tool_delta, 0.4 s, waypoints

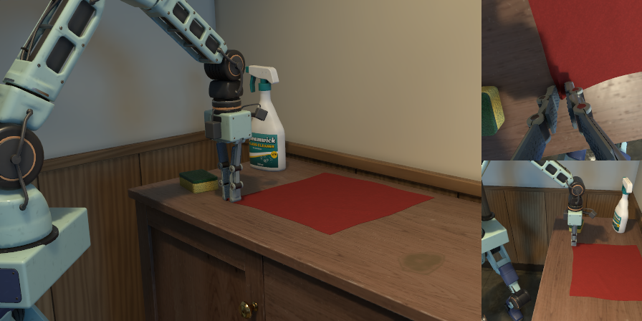R -40 408 1391, 0 100 0, 63 0 -77, 13. Camera 429, -1 24 97, 100 5 0

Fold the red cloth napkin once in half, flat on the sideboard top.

R500505504501499500492
